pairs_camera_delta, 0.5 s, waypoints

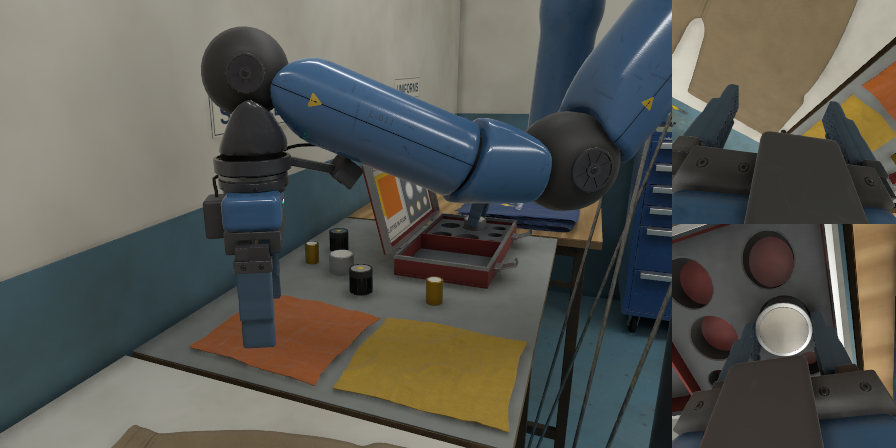R 380 -14 1422, -17 91 39, 51 -26 82, 57. L -72 83 518, 3 96 28, -6 -28 96, 94. Base. Camera 457, -3 -96 -28

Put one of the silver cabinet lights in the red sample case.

R: position x=+0 y=+8 z=+3 rotation rx=-0.3 ry=+0.6 rz=-0.2 grip=-6 | L: position x=+0 y=+0 z=+0 | base forward=-1 left=+0 turn_left=+0.0
